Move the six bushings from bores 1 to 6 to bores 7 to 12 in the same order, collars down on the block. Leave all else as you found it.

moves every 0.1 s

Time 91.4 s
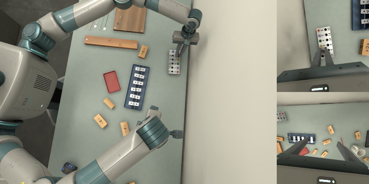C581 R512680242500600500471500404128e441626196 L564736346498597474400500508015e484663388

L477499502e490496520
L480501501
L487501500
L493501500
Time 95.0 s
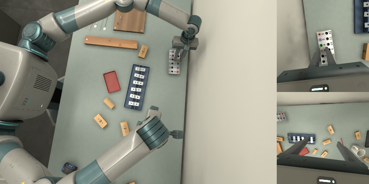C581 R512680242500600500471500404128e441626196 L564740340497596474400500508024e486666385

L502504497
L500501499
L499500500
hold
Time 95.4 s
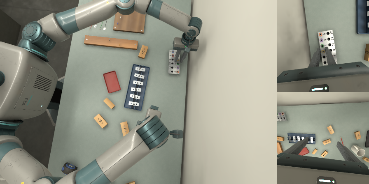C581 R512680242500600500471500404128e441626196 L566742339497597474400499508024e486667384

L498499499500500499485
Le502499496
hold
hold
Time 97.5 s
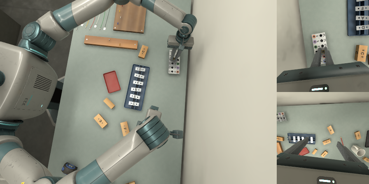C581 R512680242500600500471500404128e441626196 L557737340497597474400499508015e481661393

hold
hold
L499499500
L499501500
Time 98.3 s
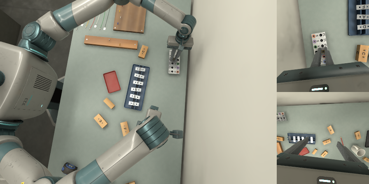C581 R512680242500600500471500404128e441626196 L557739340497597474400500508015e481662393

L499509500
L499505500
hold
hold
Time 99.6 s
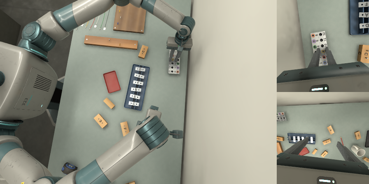C581 R512680242500600500471500404128e441626196 L557742340498596474400500508025e481664393

hold
L498497499
L498494499
L501491496
L507490492
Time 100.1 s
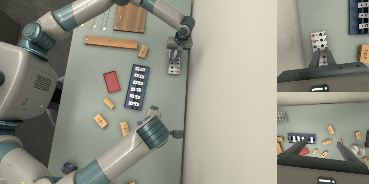C581 R512680242500600500471500404128e441626196 L557741340498597474400500508024e481663393

L513492486
L517496481500499500500
L517501481
L512506486e512507473
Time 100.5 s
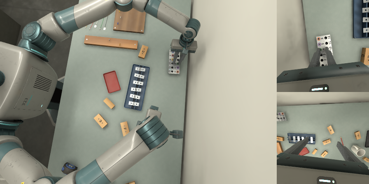C581 R512680242500600500471500404128e441626196 L563740335498596474400500508024e485664385

L507507492e508506481
L502505497
hold
L499500500
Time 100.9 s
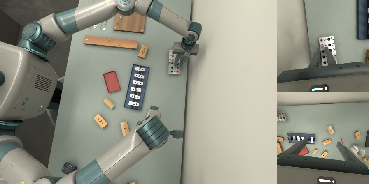C581 R512680242500600500471500404128e441626196 L565742333498596474400500507024e487665381

hold
L498499500501500500485
hold
hold
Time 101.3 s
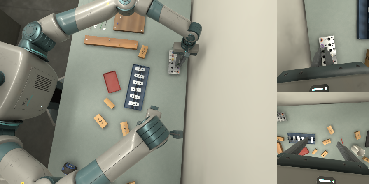C581 R512680242500600500471500404128e441626196 L565742333498597474400500507015e487665381

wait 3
L499495499
L499491499
L498485499
L497483499
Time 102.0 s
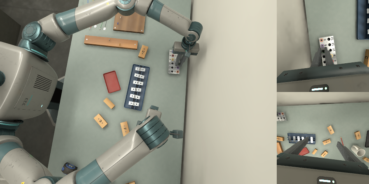C581 R512680242500600500471500404128e441626196 L565740333498597475400500507015e487664381

L493485500
L487489501
L480494501
L477498502
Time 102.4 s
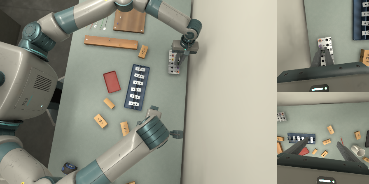C581 R512680242500600500471500404128e441626196 L563736333498597475400500507015e485661385

L480501502e493498515
L486502501e496499508
Le499500501
hold
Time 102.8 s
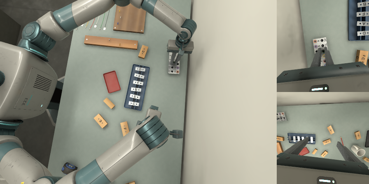C581 R512680242500600500471500404128e441626196 L557737334498597474400500507015e482660390

hold
hold
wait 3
L499500499
L499501499
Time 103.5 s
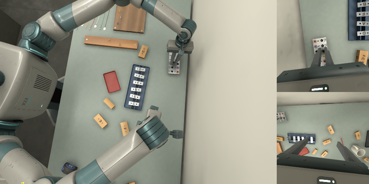C581 R512680242500600500471500404128e441626196 L557737334498597474400500507015e482660390

L499503499
L499505499
L498508500
L498510500
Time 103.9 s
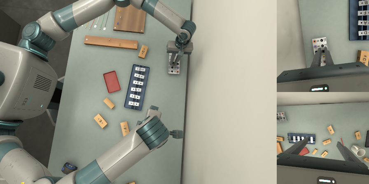C581 R512680242500600500471500404128e441626196 L557740334498597475400500507015e483661390

L499509500
L499505500
hold
L499500499
hold
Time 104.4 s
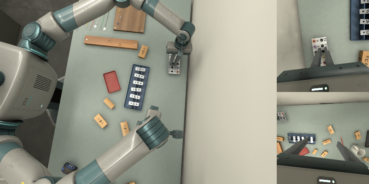C581 R512680242500600500471500404128e441626196 L557742334498597474400500507015e483663390

hold
hold
L499499499500500500510
L499499500500500500509
hold
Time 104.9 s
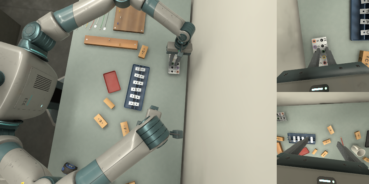C581 R512680242500600500471500404128e441626196 L557742334498597474400499507024e483663390

L498499500
L498497499
L498494499
L502491496
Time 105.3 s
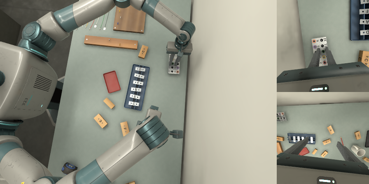C581 R512680242500600500471500404128e441626196 L557741334498597474400499507024e483663390

L507489491
L513492485
L518496481e514503465
L517502482
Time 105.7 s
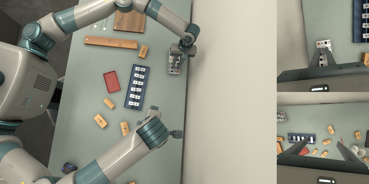C581 R512680242500600500471500404128e441626196 L562739329497597474400499507024e486663384

L512506487500500499500
L506506493
L502504497
L500502499
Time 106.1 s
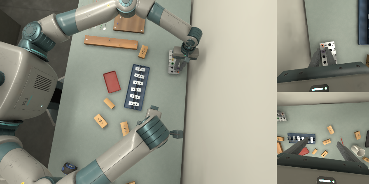C581 R512680242500600500471500404128e441625196 L565742327498597474400500507024e488664378

hold
hold
L498498499500500500485
hold
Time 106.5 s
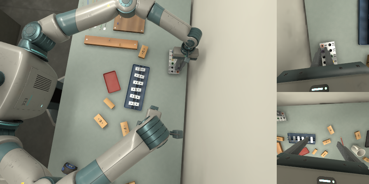C581 R512680242500600500471500404128e441625196 L565742326498597474400500507015e488665378

hold
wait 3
L498495500
L498491500
L498485500
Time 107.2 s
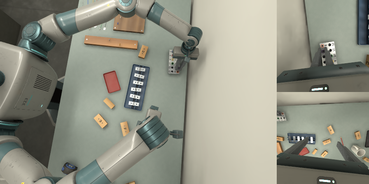C581 R512680242500600500471500404128e441625196 L565740326498597474400500507015e488664378

L498483500
L493485500
L487489500
L480494501
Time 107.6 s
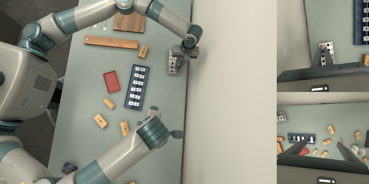C581 R512680242500600500471500404128e441625196 L562736326498597474400500507015e487662380

L477498502e492495518
L480501502e494495513
L486502501e497499507
hold
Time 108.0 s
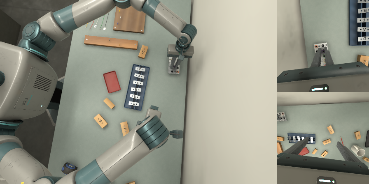C581 R512680242500600500471500404128e441626196 L556737327498597474400500507015e484659387

hold
hold
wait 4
L499500499
L498501499
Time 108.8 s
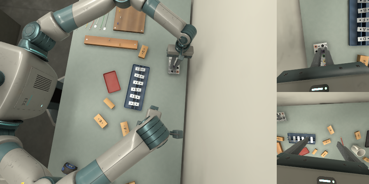C581 R512680242500600500471500404128e441626196 L556737327498597474400500507015e484660387

L498503499
L498505500
L499508500
L499510500
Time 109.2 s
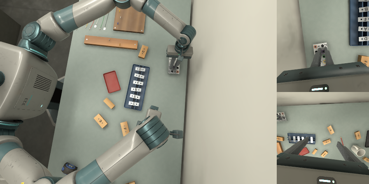C581 R512680242500600500471500404128e441626196 L556739327498597474400500507015e484661387

L499509499
L499505499
hold
hold
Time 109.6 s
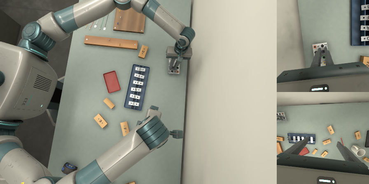C581 R512680242500600500471500404128e441626196 L556742327498597474400500507015e484662387

hold
hold
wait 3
L499499500500500500510
L499499500500500500509
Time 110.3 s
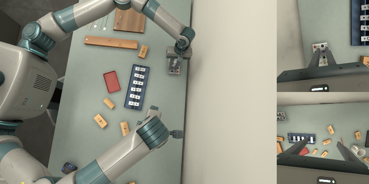C581 R512680242500600500471500404128e441626196 L556742327498597474400500507025e484662387

hold
L498499499
L498497499
L498494499
L502491497
L507490492
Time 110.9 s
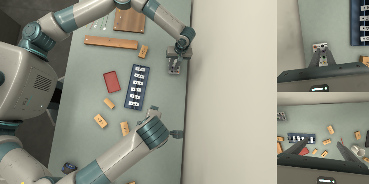C581 R512680242500600500471500404128e441626196 L556741327498597474400499507024e484662387

L513492486
L518497481
L517502482e512505465
L512506487e508507474
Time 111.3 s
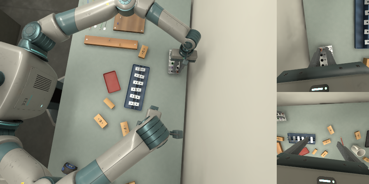C581 R512680242500600500471500404128e441626196 L562740322497597474400499507024e488663378

L506506493
L502504497
L500502499500500499500
hold
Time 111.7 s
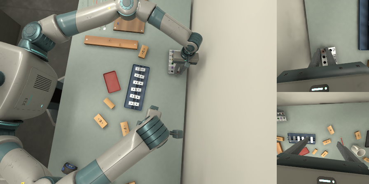C581 R512680242500600500471500404128e441626196 L564742320497597474400499508024e489664375

hold
hold
L498498499500500500484
hold
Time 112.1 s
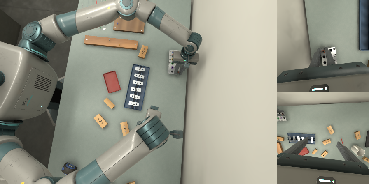C581 R512680242500600500471500404128e441626196 L564742320498597474400500508015e489664375

hold
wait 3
L498495500
L498491500
L498485500
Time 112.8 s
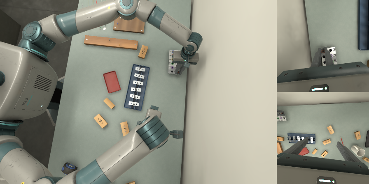C581 R512680242500600500471500404128e441626196 L564741320498597474400500508015e489664375

L498483500
L493485500
L487489501
L480494501
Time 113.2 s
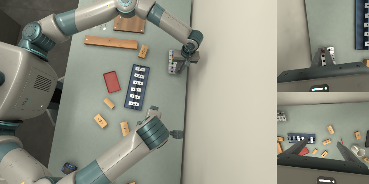C581 R512680242500600500471500404128e441626196 L562736320498597474400500507015e488661377

L477499502e493494517
L480502502
L486502500
hold
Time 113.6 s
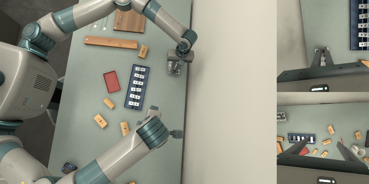C581 R512680242500600500471500404128e441626196 L556737321498597474400500507015e485659383

hold
hold
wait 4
L499500500
L499501500
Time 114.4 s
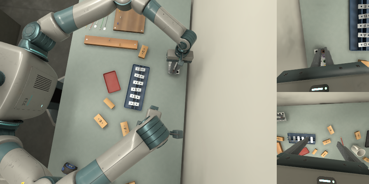C581 R512680242500600500471500404128e441626196 L556737321498597474400500508015e485659383

L499503500
L499505500
L498508500
L498510500
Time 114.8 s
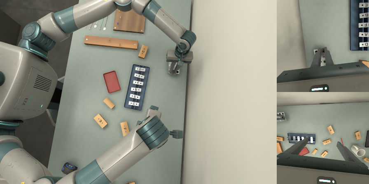C581 R512680242500600500471500404128e441626196 L556739321498597474400500508015e485660383

L498509500
L499505500
hold
L499500499
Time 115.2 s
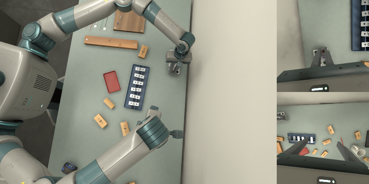C581 R512680242500600500471500404128e441626196 L556742321498597474400500508015e486662384

hold
hold
hold
L499499500500500499510
L499499500500500499509
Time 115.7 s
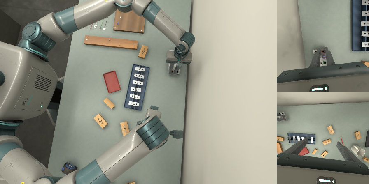C581 R512680242500600500471500404128e441626197 L556742321498597474400500508025e486662383

hold
hold
L499498499
L498494499
L498488500500500500521
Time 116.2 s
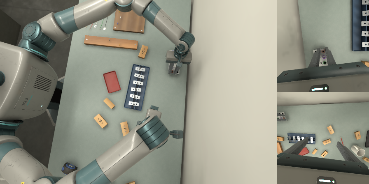C581 R512680242500600500471500404128e441626196 L556742321498597474400500508024e486662384

L497478501
L495468504500500500540e497485501
L491458507500500500540e494479505
L487452511500500500540
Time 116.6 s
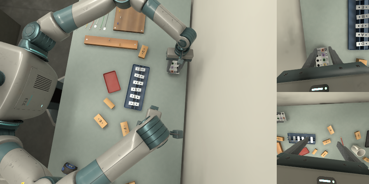C581 R512680242500600500471500404128e441626196 L555734322498597474400500507051e484657386

L483453515500500500536
L482457517
L484467515
L488476511
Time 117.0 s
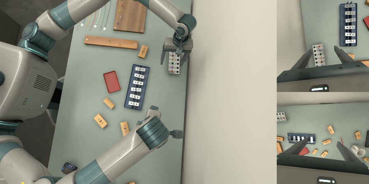C581 R512680242500600500471500404128e441626196 L549718327499596474400501507099e479650393

L492486505
hold
hold
hold
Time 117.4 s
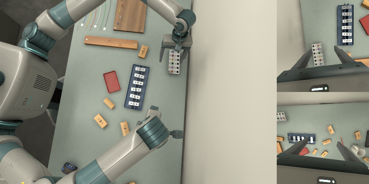C581 R512680242500600500471500404128e441626196 L547715329498597474400500507099e477649394

hold
hold
L499499500
hold
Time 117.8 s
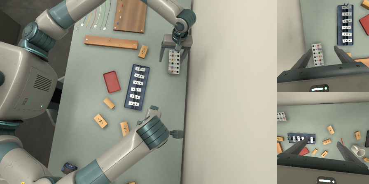C581 R512680242500600500471500404128e441626196 L547714329498597474400500507099e477649394

hold
hold
hold
hold
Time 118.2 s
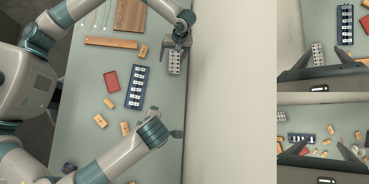C581 R512680242500600500471500404128e441626196 L548715329498597474400500507099e477649394

done
